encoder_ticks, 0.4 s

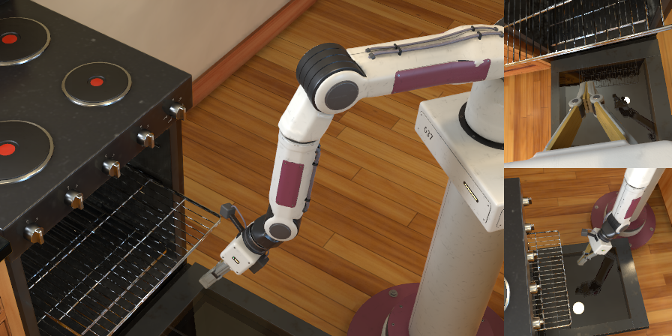R joints -1 80 95 32 -30 18, 617 -66 291, 49 -25 -83, -71 -67 -22, 0. Camera 938 1030 1750, -25 -67 -70, -95 33 3
2042,2958,3131,2410,1712,2258,0

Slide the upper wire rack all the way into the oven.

2048,2968,3126,2381,1694,2266,0
